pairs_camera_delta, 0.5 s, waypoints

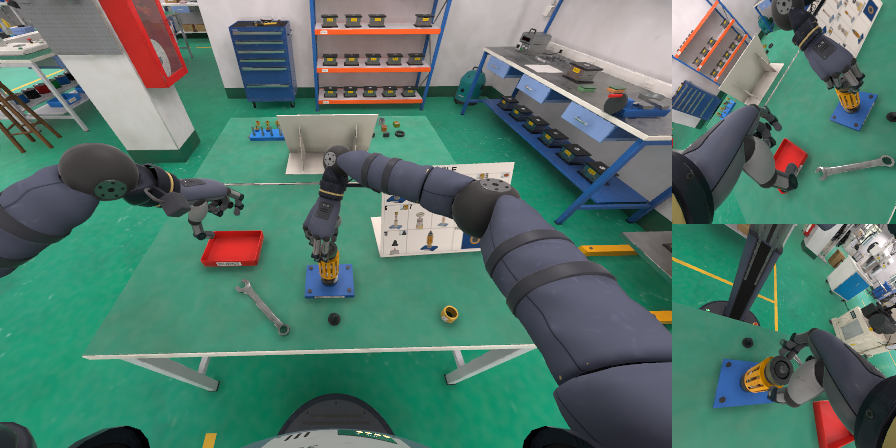R -20 62 620, 1 67 74, -39 69 -61, 53, tips 15 13 124, 24 81 125, 7 81 125, -10 41 65, -21 39 59. L -238 1 505, 0 67 75, -49 65 -58, 38, tips 15 -10 114, 15 -83 115, 7 -44 74, -10 -40 66, -21 -39 60. Base. Head 0 48. Camera 685, 0 -67 -74

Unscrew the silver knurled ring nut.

R: position x=+0 y=+0 z=-1 rotation rx=+0.0 ry=+39.3 rz=+44.2 grip=+1 thumb thumb_x=+0 thumb_y=+0 thumb_z=+0 index index_x=+0 index_y=-1 index_z=+0 middle middle_x=+0 middle_y=+0 middle_z=+0 ring ring_x=+0 ring_y=-1 ring_z=+0 little little_x=+0 little_y=+0 little_z=+0 | L: position x=+0 y=+0 z=+0 grip=+1 thumb thumb_x=+0 thumb_y=+0 thumb_z=+0 index index_x=+0 index_y=+0 index_z=+0 middle middle_x=+0 middle_y=+0 middle_z=+0 ring ring_x=+0 ring_y=+0 ring_z=-1 little little_x=+0 little_y=+0 little_z=+0
